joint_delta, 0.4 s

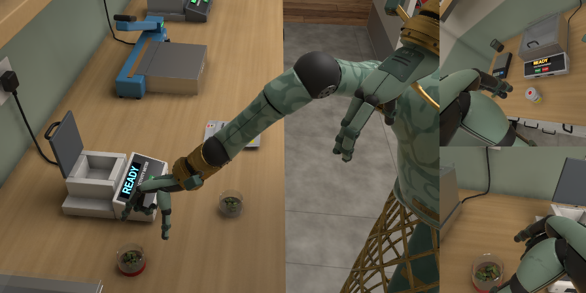R joints 122 -3 -26 92 -14 15 91, 544 -318 94, 53 24 -81, 42 -91 0, 55, tips 13 -6 104, 13 86 105, 5 37 62. L joints 150 -3 88 64 112 97 -113, 346 -46 386, 0 0 -100, -100 0 0, 81, tips 13 10 103, 18 -89 104, 3 -89 105. Torso joints 741. Camera 755 163 720, -48 -59 -65, -78 63 1

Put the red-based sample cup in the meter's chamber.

R391526504351519458503485t500508501i500490501m500500500
